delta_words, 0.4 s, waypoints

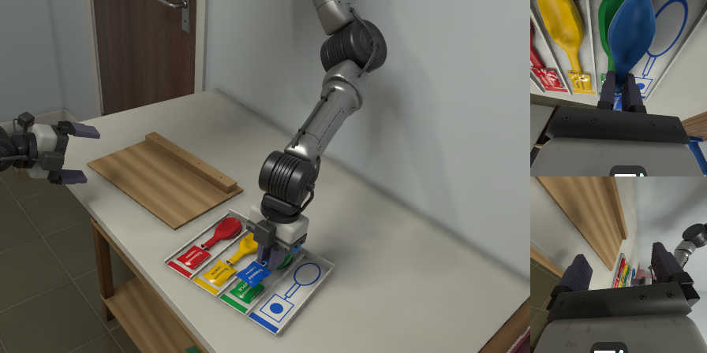R -313 556 839, 77 34 54, 28 -94 19, 94. L 76 612 641, -4 100 -4, 79 0 -61, 14. Base. Camera 1470, 6 56 83, 99 -11 0

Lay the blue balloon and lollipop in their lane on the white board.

R left 1 tipaway 0 L right 40 down 10 near 32 tipaway 2 ccw 3 tipright 2 close 14 B500500500
